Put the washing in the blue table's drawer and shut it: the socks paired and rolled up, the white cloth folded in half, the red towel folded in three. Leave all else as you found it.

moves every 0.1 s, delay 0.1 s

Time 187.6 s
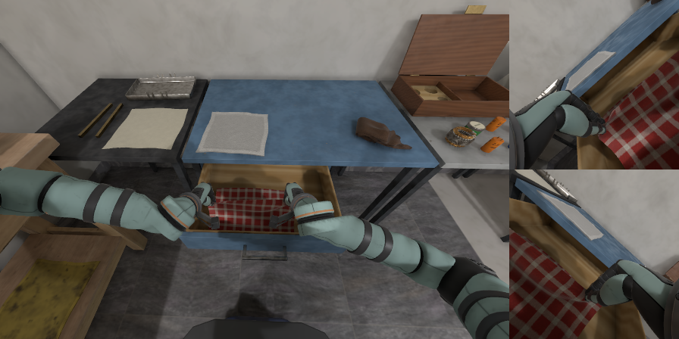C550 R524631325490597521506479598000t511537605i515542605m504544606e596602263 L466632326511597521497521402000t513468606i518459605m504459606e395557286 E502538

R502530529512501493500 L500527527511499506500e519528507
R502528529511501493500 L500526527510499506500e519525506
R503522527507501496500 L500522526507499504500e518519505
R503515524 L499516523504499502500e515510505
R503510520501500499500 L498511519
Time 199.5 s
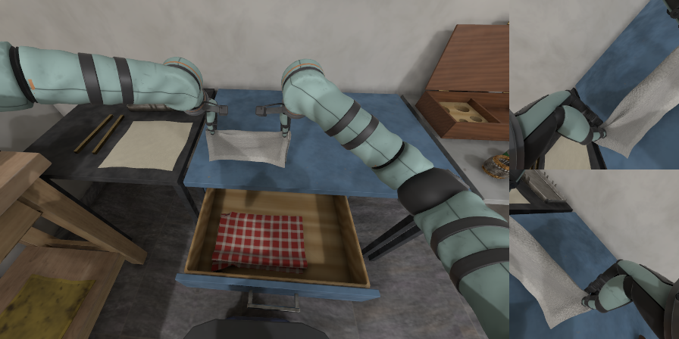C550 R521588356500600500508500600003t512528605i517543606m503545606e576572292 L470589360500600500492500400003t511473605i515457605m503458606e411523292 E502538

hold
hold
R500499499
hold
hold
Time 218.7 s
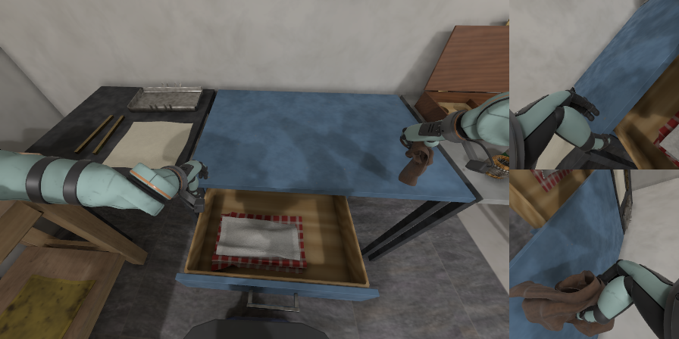C550 R606592345544581539419517556016t511509604i520537604m503538606e630542247 L463607324502599517484517403035t513484604i518437605m503436605e388544281 E502538

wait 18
R488501492500498501500
R475503485499495502500
R466505479498494503500
R459507475498493505500
R456508473498492505500
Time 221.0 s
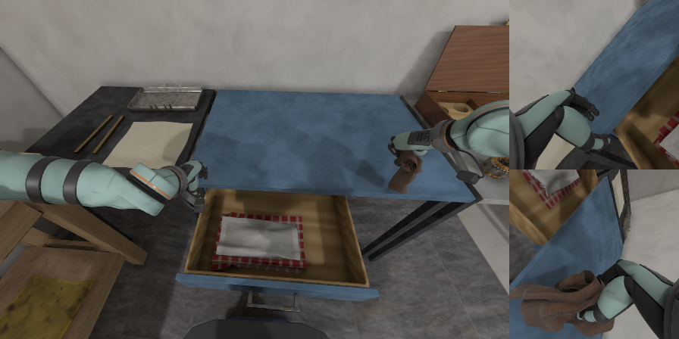C550 R592595336537583541414514548016t511509604i520537604m503538606e630542245 L463607324502599517484517403035t513484604i518437605m503436605e388544281 E502538

R455508473498491505500
R455508473498491505500
R455507473497492505500
R455507473497492505500
R456508474498492505500
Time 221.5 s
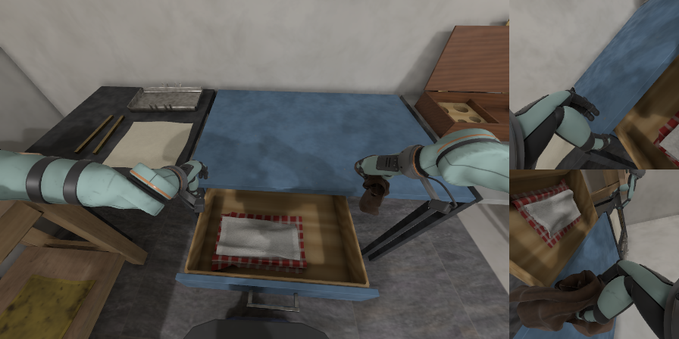C550 R567600322523588543406508534016t512510604i520537604m503538606e630545247 L463607324502599517484517403035t513484604i518437605m503436605e388544281 E502538

R456508474498491505500
R457509473497491505500
R460516475496492505500e493520517
R465524478495494507500
R477535483493496508500
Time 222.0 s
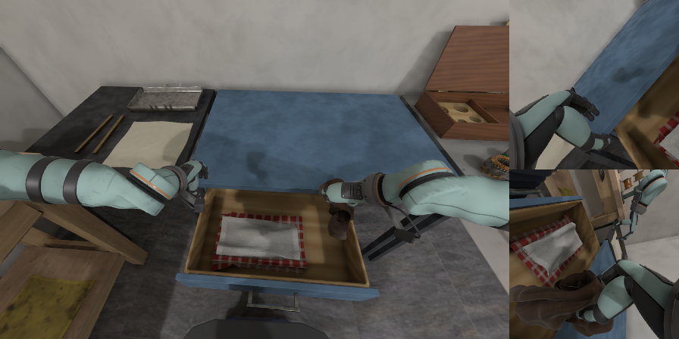C550 R544609309507592539402499520015t512510604i520537604m503539606e627556255 L463606324503599517484517403035t513484604i518437605m503436605e388544281 E502538

R490543488490498508500
R500544492491499504500
R506539493493500500500
R511532494496500495500
R515527495498500490500
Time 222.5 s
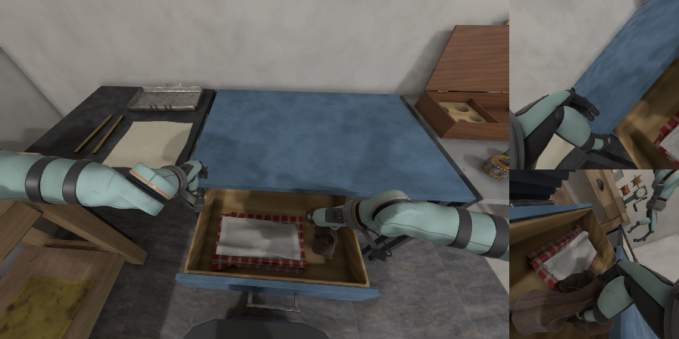C550 R544632304503597526402498518015t513510604i520537604m503539606e625568254 L463606324502599517484517403035t513484604i518437605m503436605e388544281 E502538

R517524496497500487500
R517521497497500485500
R515519497497500484500
R513518497497500483500
R509515497497500482500
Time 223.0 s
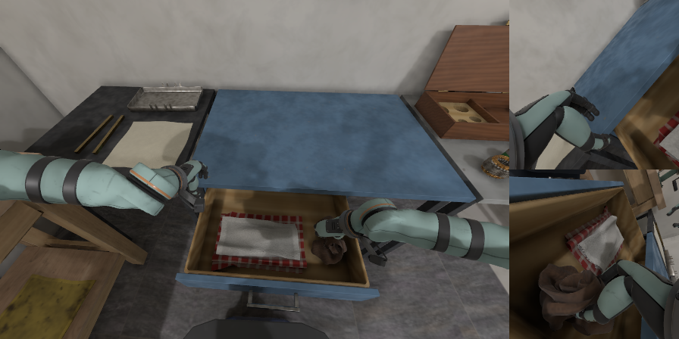C550 R553645302530593520405527518015t513510604i520537604m503538606e622572258 L463606324502599517484517403035t513484604i518437605m503436605e388544281 E502538

R504512498497500482500
R500509499498500485500
R498505500498500488500t501520497i497494497
R498501500499500493500t501516498i498501500m500503499
Rt500509500i499514503m500516501
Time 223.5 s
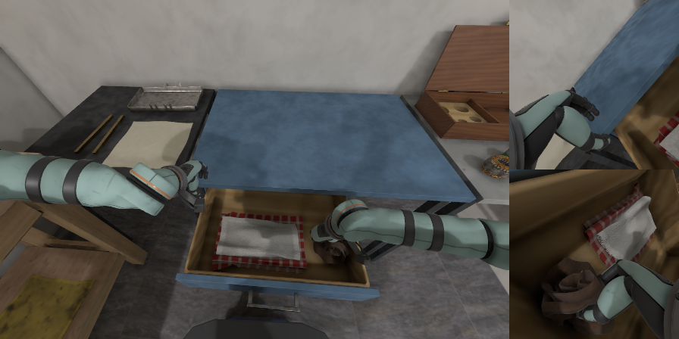C550 R555649302551584517414549516015t513510605i520537604m504538605e616576265 L463606324503599517484517403035t513484604i518437605m503436605e388544281 E502538

Rt500503500i499524502m500527502
Ri499527501m500521500
Ri498521497m500515498
Ri498512497m500506498
Ri499504498
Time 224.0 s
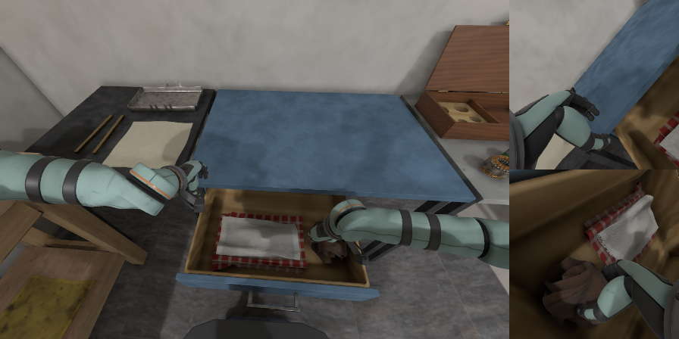C550 R555649302552584517415550516040t513513605i518566605m503564605e615576266 L463606324503599517484517403035t513484604i518437605m503436605e388544281 E502538

hold
Ri500499501
Rm500499500
hold
Ri501499501
Ri501499501
Ri501498501
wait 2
R501500499
hold
Ri500500499
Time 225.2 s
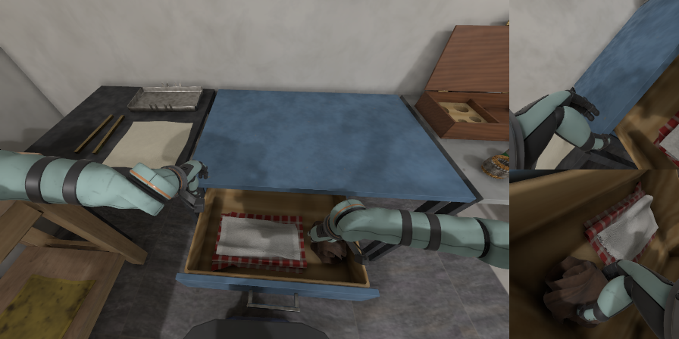C550 R555649302552584517415550516039t513513605i518565606m503565605e615576266 L463606324503599517484517403035t513484604i518437605m503436605e388544281 E502538

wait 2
Ri500501500
R500497499t500498500i500503500m500502500
R498493500
R496489500t500495500i500506500m500505500
R495486500t500497500i500504500
